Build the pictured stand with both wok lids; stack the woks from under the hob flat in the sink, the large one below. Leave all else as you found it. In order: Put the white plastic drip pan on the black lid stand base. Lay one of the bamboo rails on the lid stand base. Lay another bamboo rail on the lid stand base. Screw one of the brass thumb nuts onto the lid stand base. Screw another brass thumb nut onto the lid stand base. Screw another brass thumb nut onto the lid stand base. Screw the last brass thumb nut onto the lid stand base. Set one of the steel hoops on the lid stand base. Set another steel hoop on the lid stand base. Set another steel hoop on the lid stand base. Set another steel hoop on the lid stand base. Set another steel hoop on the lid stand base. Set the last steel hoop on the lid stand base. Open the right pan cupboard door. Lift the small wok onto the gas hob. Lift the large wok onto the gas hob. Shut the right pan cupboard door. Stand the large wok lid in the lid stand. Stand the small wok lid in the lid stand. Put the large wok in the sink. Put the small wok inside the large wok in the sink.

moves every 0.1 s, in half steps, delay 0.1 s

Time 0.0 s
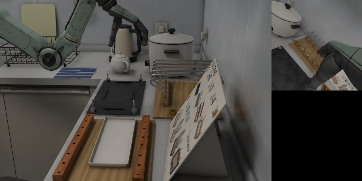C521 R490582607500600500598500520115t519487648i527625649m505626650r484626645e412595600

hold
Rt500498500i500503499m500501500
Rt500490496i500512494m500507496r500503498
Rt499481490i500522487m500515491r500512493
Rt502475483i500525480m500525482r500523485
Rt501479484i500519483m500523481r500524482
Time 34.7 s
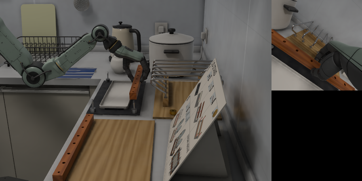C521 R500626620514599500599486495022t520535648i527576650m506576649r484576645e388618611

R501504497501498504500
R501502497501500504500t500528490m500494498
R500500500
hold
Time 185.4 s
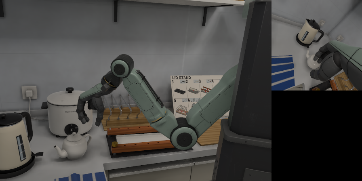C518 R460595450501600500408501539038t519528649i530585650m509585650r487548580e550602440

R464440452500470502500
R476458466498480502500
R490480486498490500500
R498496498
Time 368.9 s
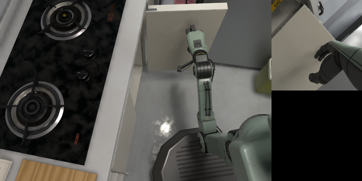C569 R557758412509584553484449584060t519517648i531596650m508596650r487548580e573778290

R468536494488466508500
R468538494487466509500
R466538495487468509500
R466538495489468510500
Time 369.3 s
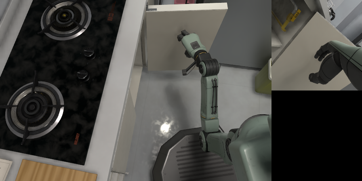C569 R549766410492589545466455583060t519517648i531596650m508596650r487548580e575778291

R466538495489466510500
R468540494487466511500
R466540495487468511500
R466540495489468510500
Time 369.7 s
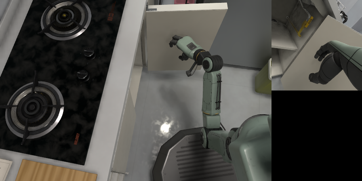C569 R541775408476591533448459575060t519517648i531596650m508596650r487548580e576777295

R463542494489466510500
R463544494488468513500
R463544494488468513500
R462544495488468513500
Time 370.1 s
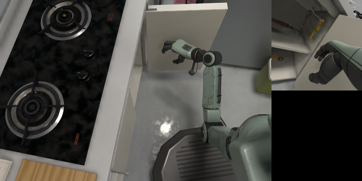C569 R532784406462591517434460564060t519517648i531596650m508596650r487548580e577775300

R460544495487468511500
R459544494489468510500
R461544493490470512500
R463542494490472512500
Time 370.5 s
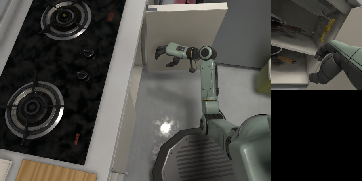C569 R523794404453588498423459549060t519517648i531596650m508596650r487548580e577772310

R468536494491476509500
R482520496496488504500
hold
hold
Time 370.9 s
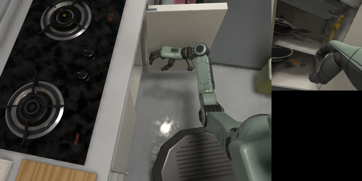C569 R516801402448584485418457538060t519517648i531596650m508596650r487548580e575768318

R501498502500500500500
hold
hold
hold
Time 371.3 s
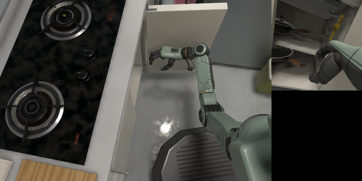C569 R516801402448584485418457538060t519517648i531596650m508596650r487548580e575768318

Rt500496501i500504502m500502501r500500501
Rt500488501i499513502m499509501r500498515
Rt500479501i498523501m498519501r498513546
Rt501479499i497522498m497525499r497547562
Rt500482498i497513498m498520499r496576547
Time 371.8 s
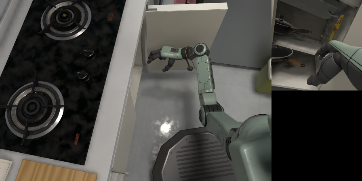C569 R516801402448584485418457538093t519501650i529616652m507610651r486551612e575768318

Ri498506498r500556521
Rr501527502
Rr501513498
hold
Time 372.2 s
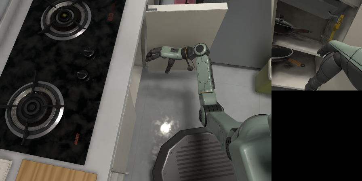C569 R516801402448584485418457538115t519487648i527625649m506625650r484617647e575768318

Rt514509501i501503499m500492500r499495500
Rt518515502i501500500m499485501r499488502
Rt517522502m499485501r500488502
Rt513523500i500498501m500486500r500492500
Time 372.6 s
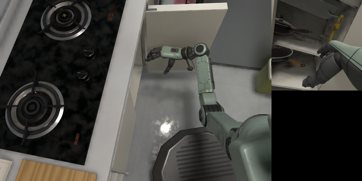C569 R516801402448584485418457538103t534498649i528626649m505614651r483614647e575768318

Rt511521498i500497501
Rt509514497i500498500r500496499
Rt508507498i500502500r500496499
Rt507502498i500505498r500496499
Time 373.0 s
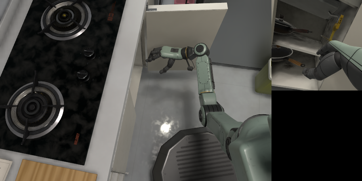C569 R516801402448584485418457538072t547522648i528621651m505604650r484607647e575768318

Rt507501499i500504499r500497499
Rt508500499i500496501
Rt508500498i500494501
Rt508500498i500496501
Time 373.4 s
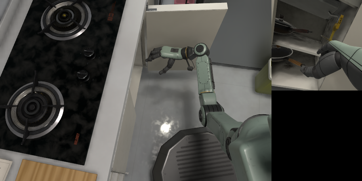C569 R516801402448584485418457538071t557523646i528623650m505604650r484604646e575768318

Rt507500498i500496501
R496498497i500494501
R477488485504498503500i500496500
R452476470508496507500i500497500
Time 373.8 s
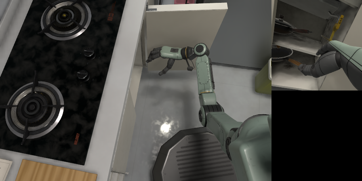C569 R515801402448584485419456538068t565523644i527615651m505604650r484604646e575768318

R435468459511494508500i500496500
R425462452513492509500i500495500
R421460450513492509500i500495500
R421458450514494511500i500496500
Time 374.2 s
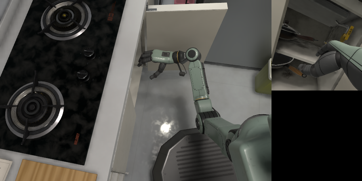C569 R500793392444582490420448530065t565523644i527610651m505604650r484604646e572771311

R421458450514494511500i500495500
R423460449514494511500
R424460451514496511500i500496499
R422462452512496510500
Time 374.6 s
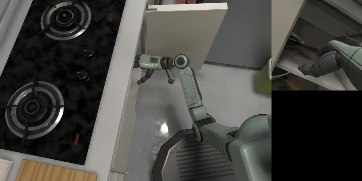C569 R483784381438579496422440520063t565523644i527605651m505604650r484604646e568774303

R426466459509496509500
R429472466508496507500
R426474472506498508500
R420476475504500507500
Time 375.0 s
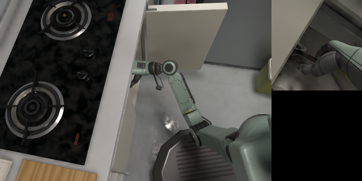C569 R466776373434575500425435514062t565523644i527603650m505604650r484604646e564775299

R425482479503500505500
R436486483503500505500
R462492492
hold
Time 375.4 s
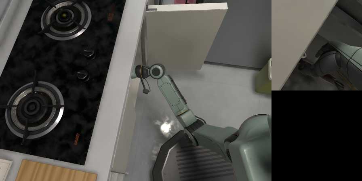C569 R451772368432573502428432512062t565523644i527603650m505604650r484604646e558774299

hold
hold
R500500500
hold
R493508508
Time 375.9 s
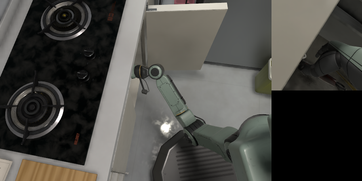C569 R450772369431573502428432512062t565523644i527603650m505604650r484604646e558774299

R480522523
R472534534
R469542536
R470544533
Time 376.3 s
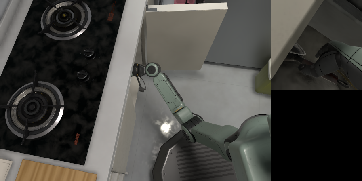C569 R446778374431573502428432512062t565523644i527603650m505604650r484604646e555772303

R471542532
R474538529
R479532524
R480526519
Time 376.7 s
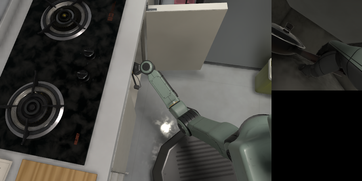C569 R439787380431573501428432512062t565523644i527603650m505604650r484604646e550768309

R481520516499500498500
R477516512495502494500
R470512508493502490500
R466510504490502489500
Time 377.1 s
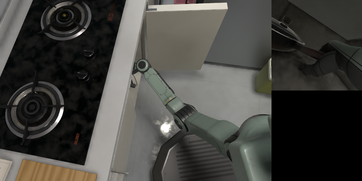C569 R435791384434575500426434514062t565523644i527603650m505604650r484604646e546765314

R465508502487504488500
R472506503491504491500
R487502500496500496500
hold
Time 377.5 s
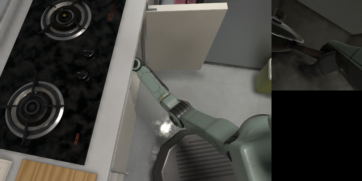C569 R428793384440580496422441520062t565523644i527603650m505604650r484604646e540760317

hold
hold
R490502498
R485502496
R487502497
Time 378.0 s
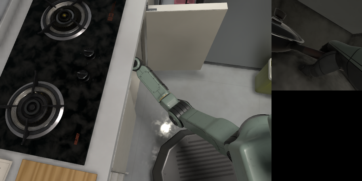C569 R428793384440580496421442520062t565523644i527603650m505604650r484604646e540760318

hold
hold
hold
Rt499508500i500488500m500489500r500488500
Rt496521501i500489501m498493503r497492502
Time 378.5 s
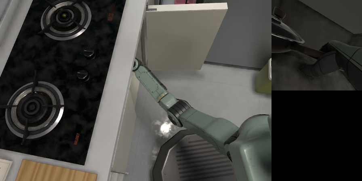C569 R426793383440580496421442520061t565523644i527603650m505603650r484603646e539759318

Rt494532494i500490501m498491502r497489501
Rt494532491i500490500m499490500r498489500
Rt494531488i500489500m500488499r500488499
Rt495527487i500491499m501488498r501489499
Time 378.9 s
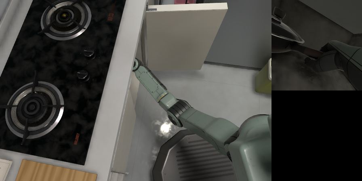C569 R426793383440580496421442520013t559557638i527588651m504590652r481588646e539759318

Rt495522488m501489498r502489499
Rt493525482m501489498r502490498
Rt493525480i500499500m501490498r502490498
Rt493525478m500490498r501490498
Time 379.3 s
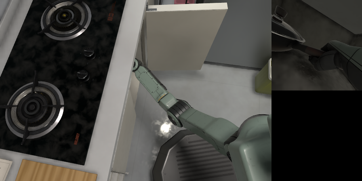C569 R426794383441580497420442518000t552572632i527581650m505575650r483574645e539759318

Rt494524478m500490497r501490498
Rt495521481m500490497r501491498
R500490500t497516489i500493501m501487493r501487493
Rt497519485i501486496m501487492r501488493
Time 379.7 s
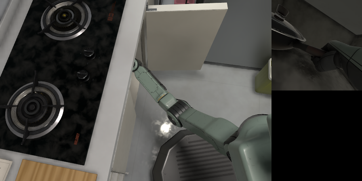C569 R426794383442581498420443516000t546575630i527580650m505563646r484562642e538759318

Rt497519485i501486496m501488492r502488492
Ri501486495m501489491r502489492
Rt498520484i500486494m500489490r501489491
Rt498520485m500490490r501490491
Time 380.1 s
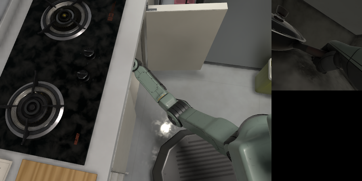C569 R426794383441581498420442517000t544574632i529568647m506547635r486546631e538759318

Ri498487494m501490490r501490490
Ri498487494m501491490r502491490
Rt498520485i499487494m500493490r501492490
Rt498520485i499487493m500496492r501492489
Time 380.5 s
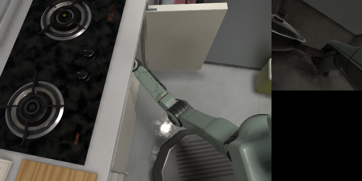C569 R426794383441581497420442517000t544573633i528563645m507534622r488534619e538759318

Ri499487493m500498494r501495491
Rm500499495r501497493
Rt496519486i499487493m500500495r500499495
Rt496519486m500500495r500500495
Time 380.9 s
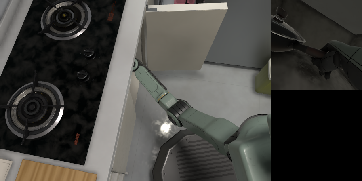C569 R426793383440580496421442518000t544575632i528562644m507531613r489527608e538759318

Ri499487493m500500495r500500496
R502494499t497519486m500500495r500500496
Rt498519486m500500495r500501496
R502494499496502502500t498519486m500500495r500501496
